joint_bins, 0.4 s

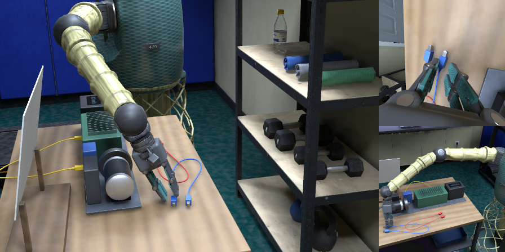R joints 98 17 44 43 -27 -58 21, 1041 -173 835, 10 38 -92, -26 -88 -39, 24. Torso joints 622. Base. Camera 2350 -498 1530, -90 27 -35, 30 95 -3

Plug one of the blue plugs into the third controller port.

127 128 128 127 128 129 127 55 128 128 128 128
